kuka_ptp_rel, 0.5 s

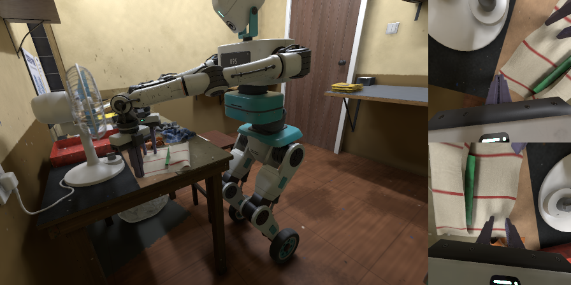R joints 73 23 -78 76 74 -92 -16, 534 -122 769, 0 0 -100, 92 -39 0, 32. L joints 84 -15 -119 10 117 -80 -40, 620 40 763, 0 0 -100, -90 -43 1, 2. Torso joints 281. Base. Camera 714 744 1134, -47 -79 -38, -84 53 -6

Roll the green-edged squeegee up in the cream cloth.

R: PTP_REL {A1 -0.51, A2 -0.07, A3 -0.19, A4 -0.20, A5 -0.36, A6 0.53, A7 -0.08}
L: PTP_REL {A1 -0.11, A2 -0.18, A3 0.00, A4 -0.42, A5 0.00, A6 -0.10, A7 -0.19}
L: GRIP(2.7)
